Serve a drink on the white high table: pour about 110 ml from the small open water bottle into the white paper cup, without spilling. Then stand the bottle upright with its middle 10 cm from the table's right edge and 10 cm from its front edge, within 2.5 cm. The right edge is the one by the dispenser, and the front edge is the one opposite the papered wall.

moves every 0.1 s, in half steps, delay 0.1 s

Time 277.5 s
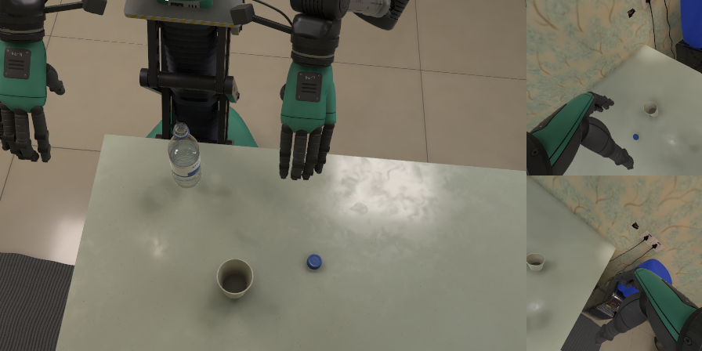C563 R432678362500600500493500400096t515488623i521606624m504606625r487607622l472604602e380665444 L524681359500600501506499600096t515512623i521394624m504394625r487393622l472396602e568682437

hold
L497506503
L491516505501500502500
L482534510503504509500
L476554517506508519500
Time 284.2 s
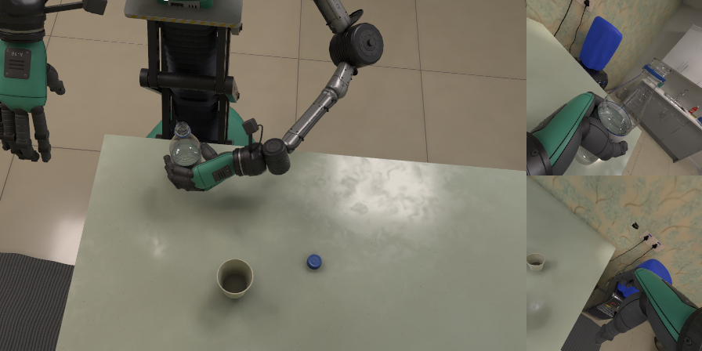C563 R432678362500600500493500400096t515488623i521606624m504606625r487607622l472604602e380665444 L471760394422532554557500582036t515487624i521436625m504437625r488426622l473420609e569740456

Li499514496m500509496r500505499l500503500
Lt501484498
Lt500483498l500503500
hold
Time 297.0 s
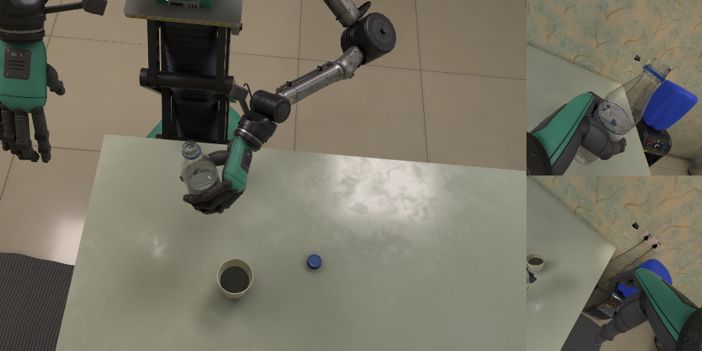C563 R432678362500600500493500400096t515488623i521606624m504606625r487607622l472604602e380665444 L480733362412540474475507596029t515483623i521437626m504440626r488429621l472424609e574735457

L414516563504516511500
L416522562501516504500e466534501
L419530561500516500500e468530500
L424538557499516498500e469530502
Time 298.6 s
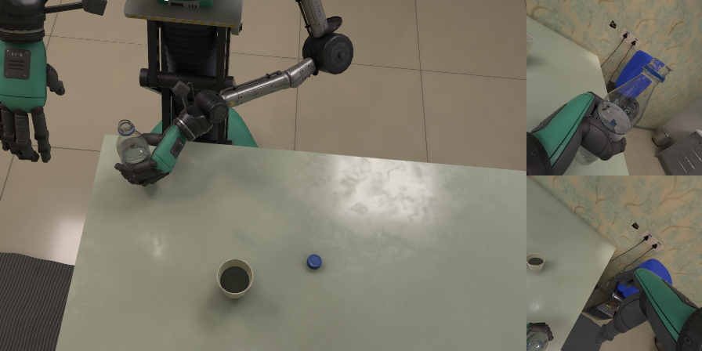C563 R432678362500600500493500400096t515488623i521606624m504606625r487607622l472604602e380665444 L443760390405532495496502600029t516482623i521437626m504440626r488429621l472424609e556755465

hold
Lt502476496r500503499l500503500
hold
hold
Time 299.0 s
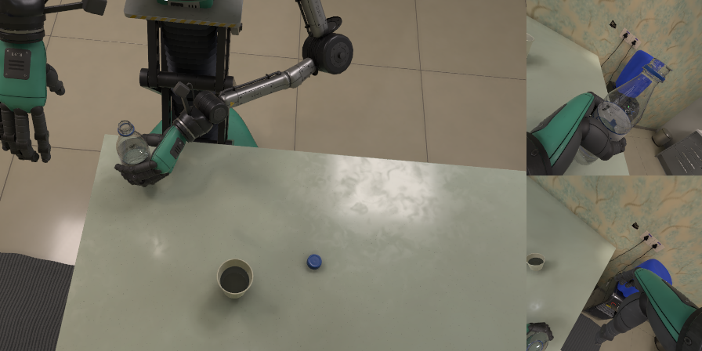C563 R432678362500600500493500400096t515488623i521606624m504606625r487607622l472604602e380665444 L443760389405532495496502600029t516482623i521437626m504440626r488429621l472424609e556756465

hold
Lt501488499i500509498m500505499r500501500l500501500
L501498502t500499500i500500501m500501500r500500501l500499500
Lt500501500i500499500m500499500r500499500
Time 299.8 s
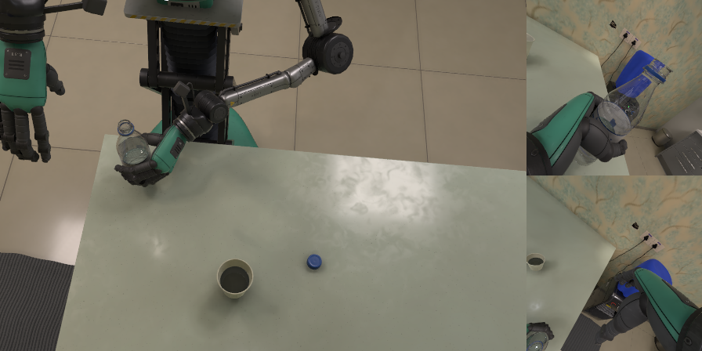C563 R432678362500600500493500400096t515488623i521606624m504606625r487607622l472604602e380665444 L443760390405532495496502600037t515487623i521433626m504438626r488427621l472422609e556756465

Lt500513501i500481499m500480499r500487500l500489500
Lt500519501i500475498m500476500r500485500l501489499
Lt500511500i500486499r500489500
Lt500501500i500496500r500496500l500499500
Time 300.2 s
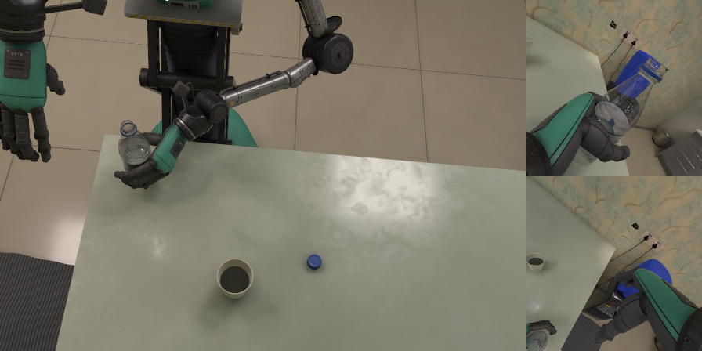C563 R432678362500600500493500400096t515488623i521606624m504606625r487607622l472604602e380665444 L443760390405532495496502600070t515501624i521414625m504418625r488414621l473410609e556755465

Lt500495500l500501501
Lt500495500l500501500
Lt500496500l500499500
Lt500496500
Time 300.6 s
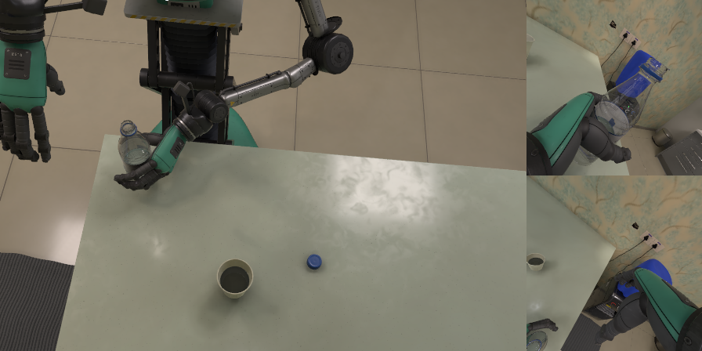C563 R432678362500600500493500400096t515488623i521606624m504606625r487607622l472604602e380665444 L443760390405532495496502600075t515500624i521410625m504411626r488410621l473410609e556755465

Ll499497499
L504498501t499505500i500494500m500493499r500494500l499493497
L513496500t499511500i500488500m500488499r500490500l499490496
L526490502t500514499i500486499m500485500r500488500l500491496
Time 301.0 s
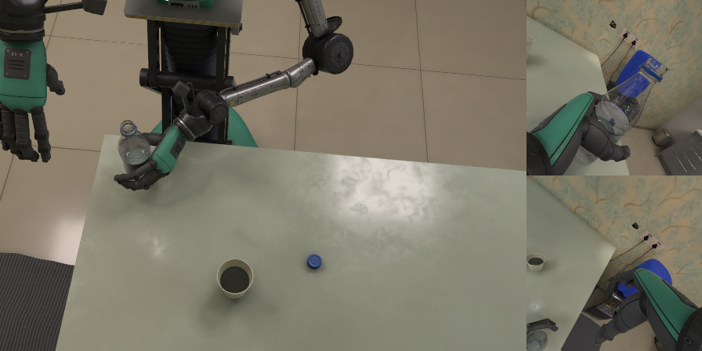C563 R432678362500600500493500400096t515488623i521606624m504606625r487607622l472604602e380665444 L443760390405532495496502600075t515498624i521408625m504409625r488408622l473409608e557755465

L541482503l500493497
L554474505r500494500l499494497
L561468505r500496500
L563464504e561452507
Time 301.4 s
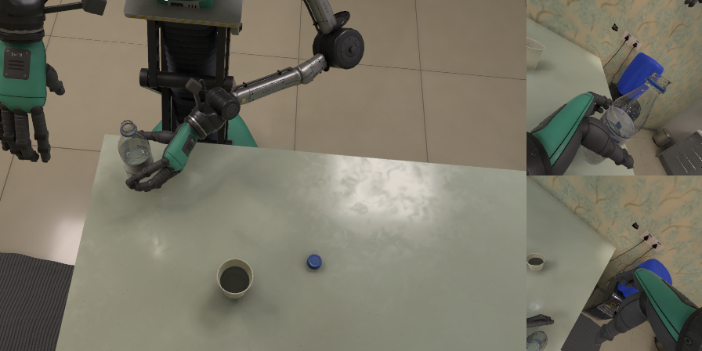C563 R432678362500600500493500400096t515488623i521606624m504606625r487607622l472604602e380665444 L451757390406532495495502600096t515512623i521394624m504394626r488396622l473398604e564751466

L560460503e559446505
L551460502e553448505
L543460502e542454505
L530468502e531464504
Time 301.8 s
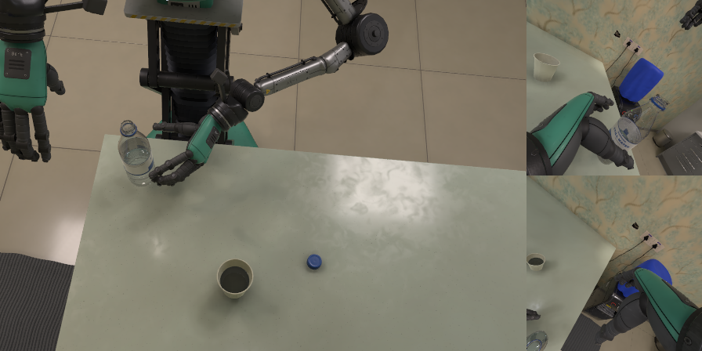C563 R432678362500600500493500400096t515488623i521606624m504606625r487607622l472604602e380665444 L463749391406532495495501600096t515512623i521394624m504394626r487393622l472396602e575741467

L520478502e520476502
L511488501e511486501
Le504494501
hold
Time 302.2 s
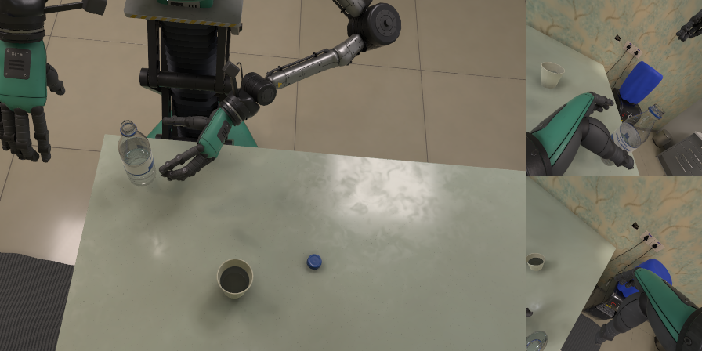C563 R432678362500600500493500400096t515488623i521606624m504606625r487607622l472604602e380665444 L468744391406532495495501600096t515512623i521394624m504394626r487393622l472396602e580736468

L498498501498500501500
L498500501
hold
hold
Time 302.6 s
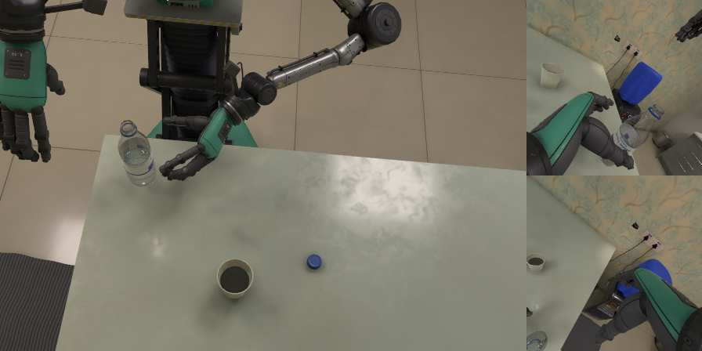C563 R432678362500600500493500400096t515488623i521606624m504606625r487607622l472604602e380665444 L468744391405532495495502600096t515512623i521394624m504394626r487393622l472396602e580736468

hold
hold
hold
hold
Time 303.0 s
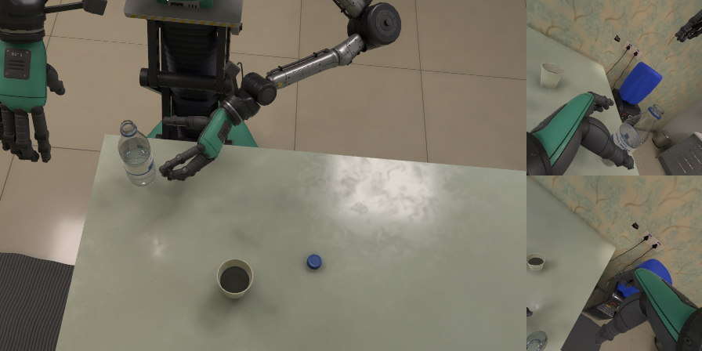C563 R432678362500600500493500400096t515488623i521606624m504606625r487607622l472604602e380665444 L468744391405532495495502600096t515512623i521394624m504394626r487393622l472396602e580736468

hold
hold
hold
hold
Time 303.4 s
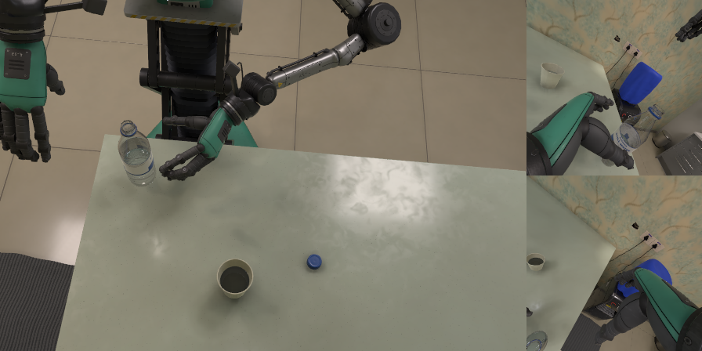C563 R432678362500600500493500400096t515488623i521606624m504606625r487607622l472604602e380665444 L468744391405532495495502600096t515512623i521394624m504394626r487393622l472396602e580736468

hold
hold
hold
hold
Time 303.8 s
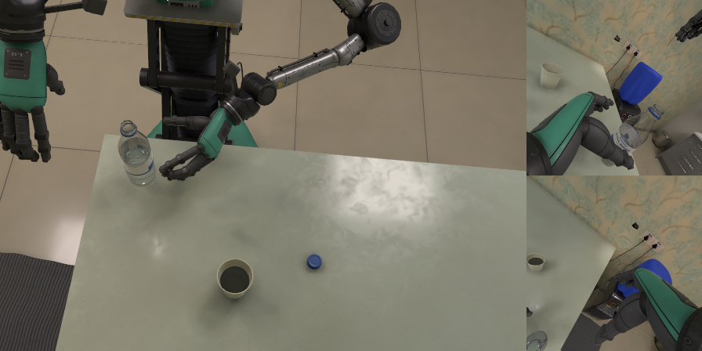C563 R432678362500600500493500400096t515488623i521606624m504606625r487607622l472604602e380665444 L468744391405532495495502600096t515512623i521394624m504394626r487393622l472396602e580736468

hold
hold
hold
hold
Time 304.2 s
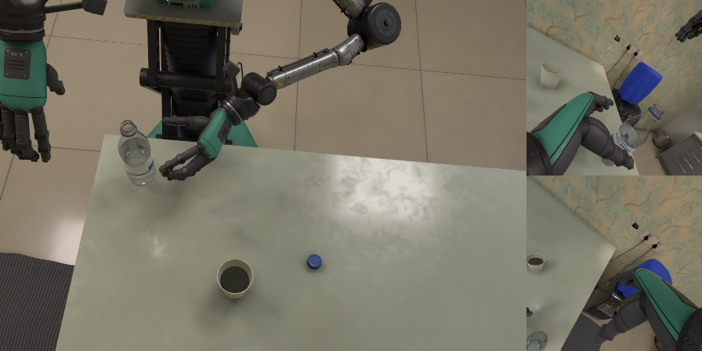C563 R432678362500600500493500400096t515488623i521606624m504606625r487607622l472604602e380665444 L468744391405532495495502600096t515512623i521394624m504394626r487393622l472396602e580736468

done
